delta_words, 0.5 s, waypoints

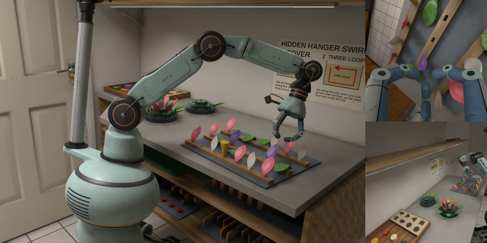R 343 405 1037, -37 88 -29, 70 47 53, 24, tips 0 -20 133, 17 10 133, -17 10 133. Base. Camera 499, 1 32 95, 100 -2 0

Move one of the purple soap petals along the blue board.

R left 20 down 36 near 17 ccw 1 open 1t500500500i500500500m500500500 B500500500
